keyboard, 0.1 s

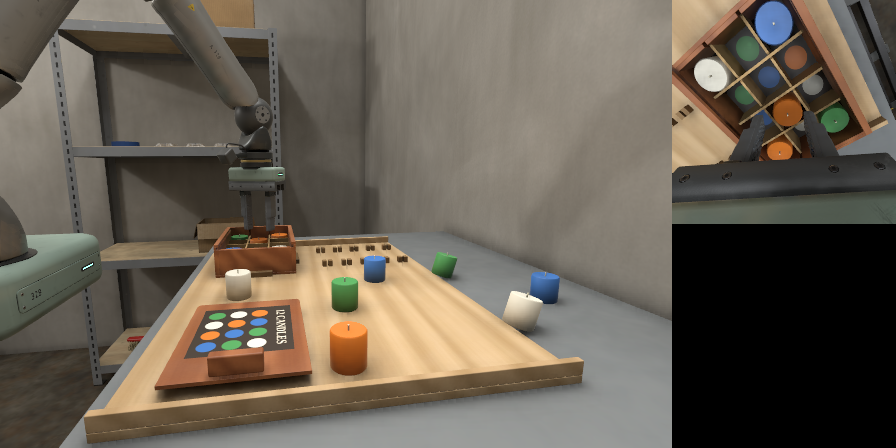R -166 125 755, 0 100 1, -94 0 35, 44. Base. Camera 1013, 0 16 99, 100 1 0

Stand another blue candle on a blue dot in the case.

> d16 r3 s9 q1
